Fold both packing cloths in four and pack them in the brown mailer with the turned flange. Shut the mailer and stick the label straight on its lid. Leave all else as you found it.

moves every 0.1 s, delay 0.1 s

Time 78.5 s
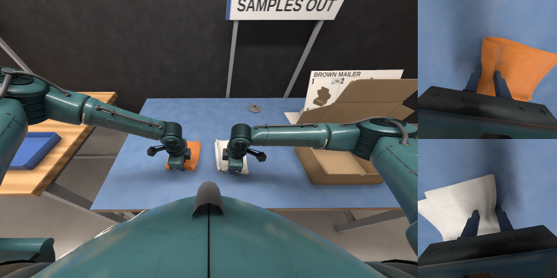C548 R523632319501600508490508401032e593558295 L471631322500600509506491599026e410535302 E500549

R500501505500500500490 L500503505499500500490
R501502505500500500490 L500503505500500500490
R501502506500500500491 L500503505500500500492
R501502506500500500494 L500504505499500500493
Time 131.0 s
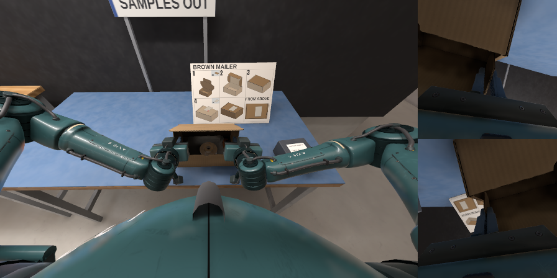C548 R525602334501544590400496503002e597560292 L468601334499544590400505497018e402544297 E500549

L499499497500500500508
L499492483
L498485469500500501510e501500500
L492491474e495498498
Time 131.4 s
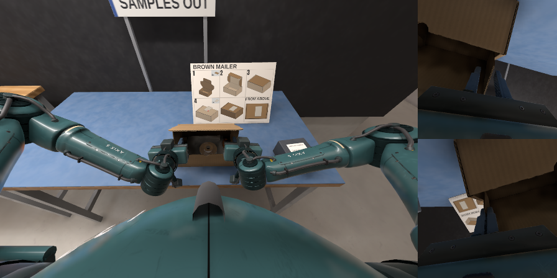C548 R525602334501544590400496503002e597560292 L468599329499544590400505497034e402544297 E500549

L484501489499500500500
L479507498498500497500e472502481
L479509498495501494500e463504472
L480511497489504486500e448499454
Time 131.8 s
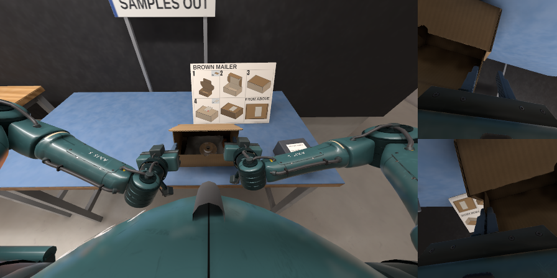C548 R525602334501544590400496503002e597560292 L462600324501546589400507497040e396544293 E500549

L482511497482506477500e440494435
L483508496478507472500e445485427
L485503495478508472500e459481431
L490495496481507475500
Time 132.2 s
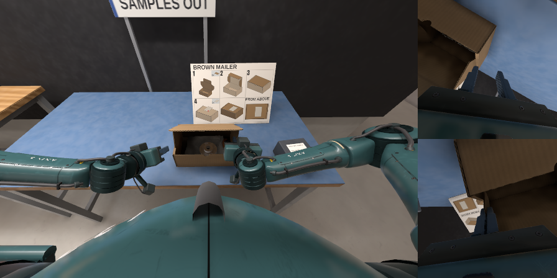C548 R525602334501544590400496503002e598560292 L454604323524563574407537499040e375542270 E500549

L496489498483506478500
L500487500485505480500
L501488501487504483500
L502490500489504486500
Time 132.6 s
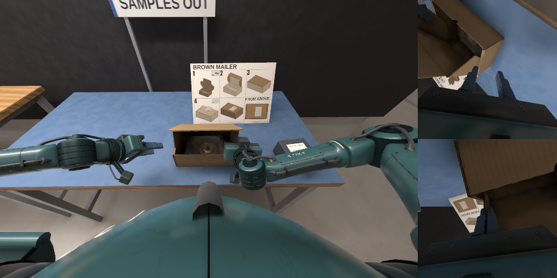C548 R525602334501544590400496503002e597560292 L452599322550566556423563494040e367536253 E500549

L503490499490504488500
L503490499491503488500
L503490499491503488500
L503490500490503487500
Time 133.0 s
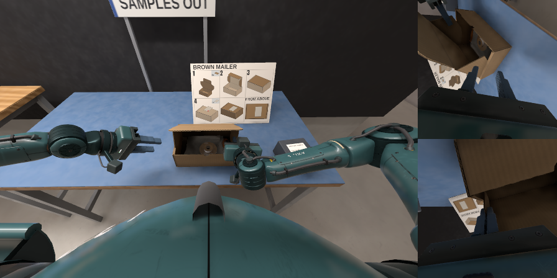C548 R525602334501544590400496503002e597560292 L453595322564563544435575488040e366533250 E500549

L503488500489504486500e498510498
L504487499489504485500e499512499
L504486498488505484500e499510502
L508481498484506479500e502507509
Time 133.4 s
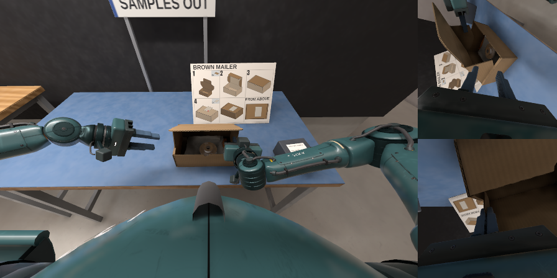C548 R525602334501544590400496503002e597560292 L454590322578555532450584478040e366536249 E500549

Re499501500 L510477499481506475500e504509513
L511479500483505478500e504511512
L510485499487505483500e504515510
L510488499489504486500e504521507
